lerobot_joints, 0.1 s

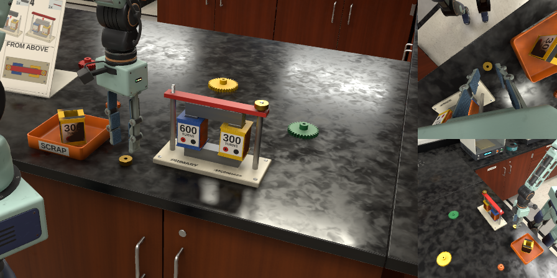R joints -15 24 5 125 -5 31 14, 399 128 68, 1 -1 -100, -17 99 -1, 46. Torso joints 441. Base. Camera -178 -747 649, 60 64 -48, 74 -67 5
{"j1.pos": -14.7, "j2.pos": 24.5, "j3.pos": 5.4, "j4.pos": 124.6, "j5.pos": -5.2, "j6.pos": 30.8, "j7.pos": 14.4, "grip.pos": 33, "t1.pos": 441.4, "forward.pos": 0.0, "left.pos": 0.0, "turn_left.pos": 0.0}

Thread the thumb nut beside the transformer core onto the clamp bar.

{"j1.pos": -14.9, "j2.pos": 24.9, "j3.pos": 5.3, "j4.pos": 124.6, "j5.pos": -5.3, "j6.pos": 30.4, "j7.pos": 14.6, "grip.pos": 33, "t1.pos": 441.4, "forward.pos": -0.1, "left.pos": 0.0, "turn_left.pos": 0.0}
